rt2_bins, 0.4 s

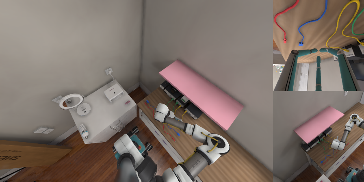R 524 -108 827, 34 -64 -69, 93 9 37, 18, tips 0 -11 199, 10 6 200, -21 12 200. Base. Camera 129 45 1759, 30 36 -88, 76 -65 0

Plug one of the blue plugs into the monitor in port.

0 100 101 122 129 138 75 229 128 128 128 128 128 128 128 128 128 128 128 128
